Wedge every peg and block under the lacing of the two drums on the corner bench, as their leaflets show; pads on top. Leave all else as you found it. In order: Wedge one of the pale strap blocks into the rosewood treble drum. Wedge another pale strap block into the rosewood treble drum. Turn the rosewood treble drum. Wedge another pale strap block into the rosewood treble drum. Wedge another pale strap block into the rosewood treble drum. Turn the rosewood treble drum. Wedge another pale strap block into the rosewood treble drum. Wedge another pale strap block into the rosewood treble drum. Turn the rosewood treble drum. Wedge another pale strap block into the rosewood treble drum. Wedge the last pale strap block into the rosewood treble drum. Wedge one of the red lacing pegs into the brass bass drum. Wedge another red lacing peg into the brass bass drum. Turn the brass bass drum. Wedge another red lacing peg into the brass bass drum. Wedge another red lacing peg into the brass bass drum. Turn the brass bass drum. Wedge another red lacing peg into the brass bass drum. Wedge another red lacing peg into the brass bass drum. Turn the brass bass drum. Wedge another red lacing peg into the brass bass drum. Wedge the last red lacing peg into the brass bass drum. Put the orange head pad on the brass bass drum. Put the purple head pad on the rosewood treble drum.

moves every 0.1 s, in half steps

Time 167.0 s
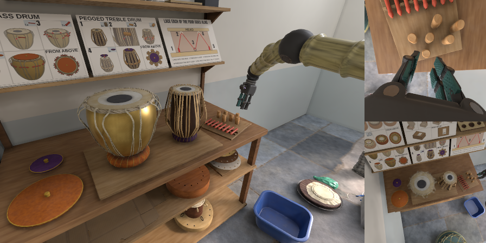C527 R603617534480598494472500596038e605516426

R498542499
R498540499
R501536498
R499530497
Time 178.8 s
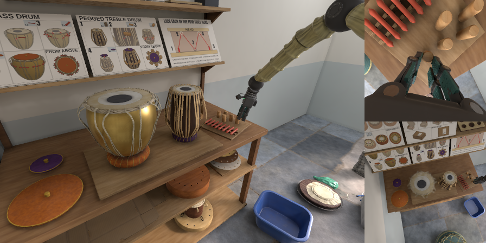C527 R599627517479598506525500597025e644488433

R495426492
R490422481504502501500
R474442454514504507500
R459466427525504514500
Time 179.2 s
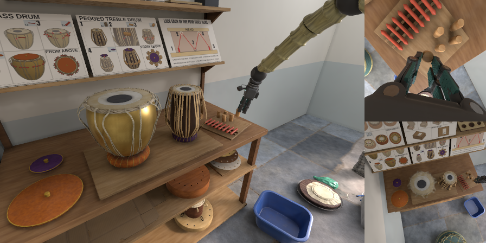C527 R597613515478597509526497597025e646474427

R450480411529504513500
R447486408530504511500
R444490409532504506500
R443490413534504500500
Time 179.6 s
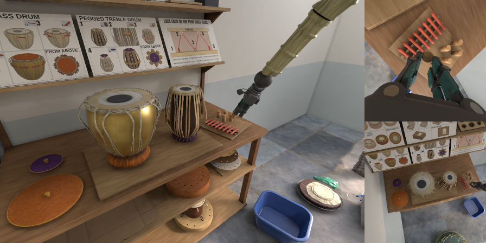C527 R586609496470590531530478593025e642459418

R442488414536504496500e383458435
R443488417537502492500e369470428
R445488420541500487500e353482418
R441490425542500484500e356498417
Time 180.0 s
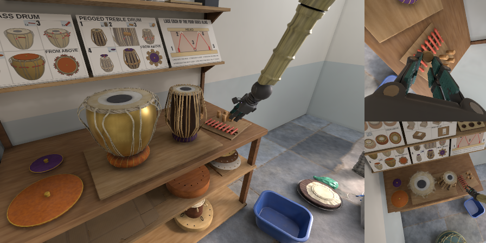C527 R573607475475577558530449581025e614452402

R436490425544500480500e364512419
R434490424547498477500e373526423
R429490427550500476500e386540434
R426490430550502476500e403552451
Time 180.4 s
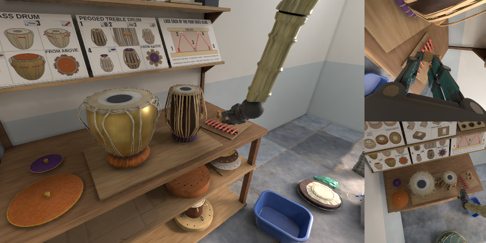C527 R561605461484560579520424562025e588456386

R424490434551504478500e419562470
R424490435551506478500e427576484
R424490440552510481500e416584467
R425490442551512485500e420590468
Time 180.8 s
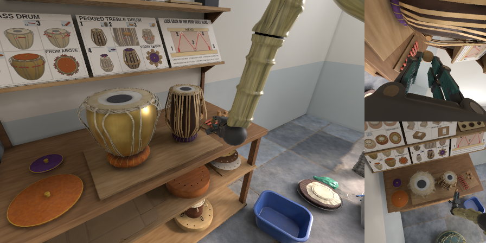C527 R543602444496525597506403525025e571470379

R433492450543512488500e444586490
R451494465533510491500e469570508
R474498484518504496500e486544510
R489500496
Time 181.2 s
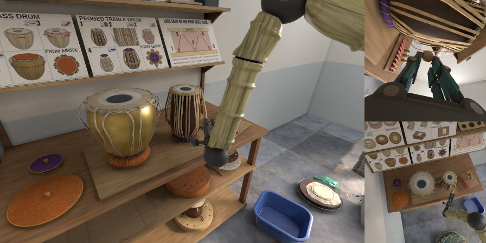C527 R533601436504500600500400500025e563484379

R496500500502500501500
hold
hold
R501502515
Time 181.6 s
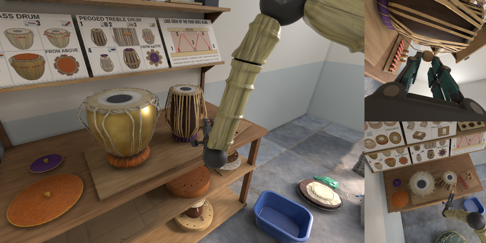C527 R532601436504500600500400500025e562485379

R502502529
R499504538
R493504542
R489502541
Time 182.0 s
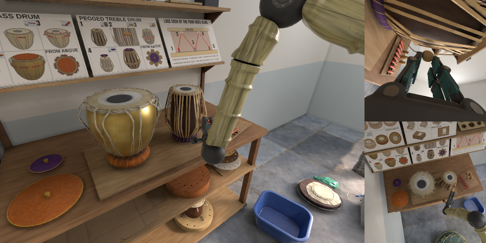C527 R532602442505500600500400500025e563486381

R489502536
R496502535
R500502534
R504506536
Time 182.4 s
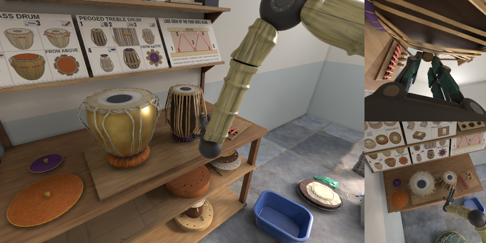C527 R530602450505499600501400499025e565488384

R509506533
R510510531
R509518529
R506528524e506524519
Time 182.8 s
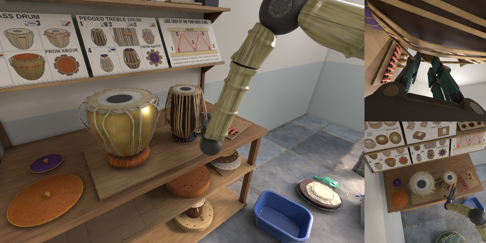C527 R532604458505500600500400500025e566491387

R504534517e502532518
R504536508e496534511
R499536502e493534506
R498526499
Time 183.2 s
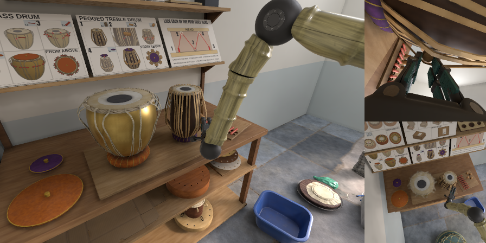C527 R533611461505500600500400500025e566498390

hold
hold
R501500498498500499513
hold
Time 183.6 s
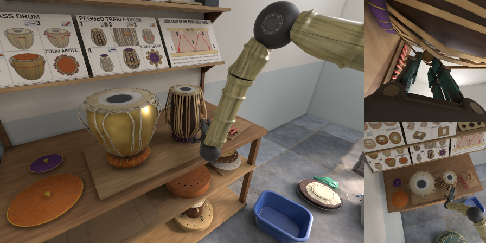C527 R533614461505500600501400499025e565499390

hold
hold
hold
R500500500
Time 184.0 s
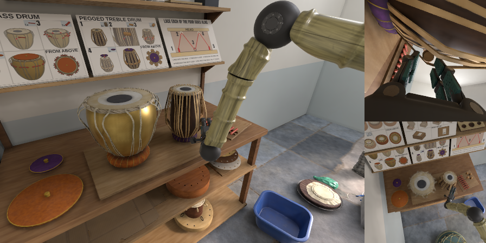C527 R533614461505500600500400500038e565499390

R501500498
R503498482
R505498457
R525492439
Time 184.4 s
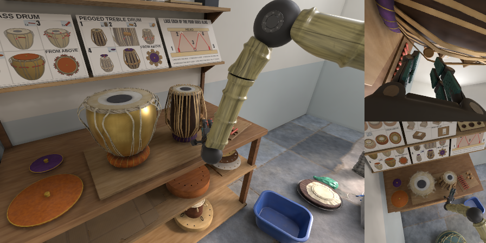C527 R534614455504500600500400500038e564498389

R548482433
R542482439503498516500
R516488446504494536500e510488508
R486492456503494548500e512498515
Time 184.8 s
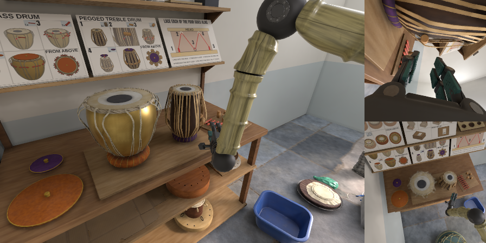C527 R541611443502500600513401499038e565493387

R469492467501496556540
R459490472500496558540
R456486475501496556540
R455482479503498556540
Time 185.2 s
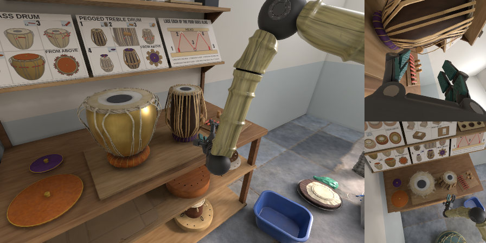C527 R531608435499500600557418500084e567493390

R452480484500500558535
R453478489501500556500
R455476496501502556500e504500506
R456476505501504556500e493494489
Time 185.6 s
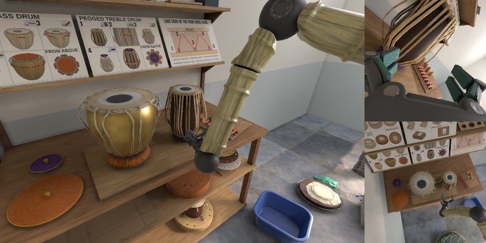C527 R521603434501500600586449499112e569494393

R453474512501504556500e498496495
R454476521503504555500
R459478530501506554500
R467484531500504545500
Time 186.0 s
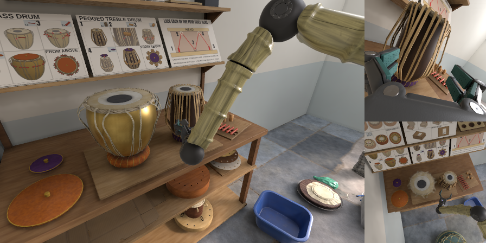C527 R513599438505500600599484495112e570495394

R473486526503504533500
R486490514502502518500
R494496504502500507500
R500500500
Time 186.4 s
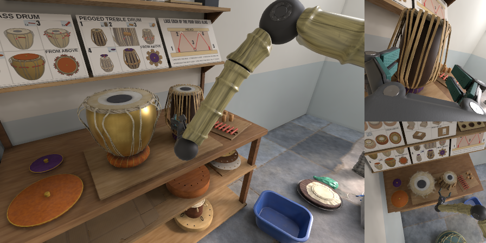C527 R509597442507500600600501493112e571497396

hold
hold
hold
R501500515498500499500
R503500533
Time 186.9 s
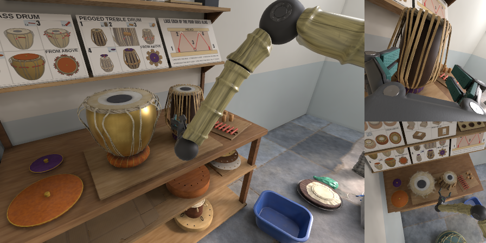C527 R509597443507500600600500493112e572497397

R504498542
R502500541
R501498537
R502500529
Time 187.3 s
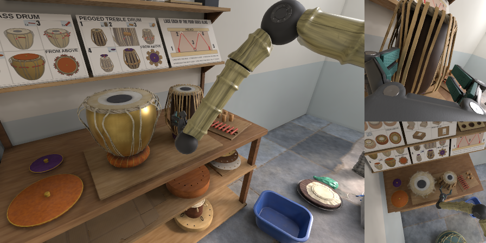C527 R509597452507500600600500493112e574497399

R502500518
hold
hold
R501498498500500500473
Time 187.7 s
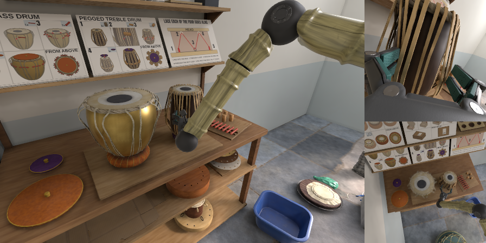C527 R510597454507500600600500493112e574498400

hold
hold
hold
R500500500500496500500
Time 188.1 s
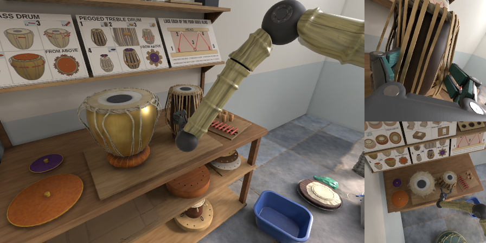C527 R510597454507500600600500493103e574497400

R507500503500486500500
R517500506500476500500
R524500509500466500500
R528500510500464500500
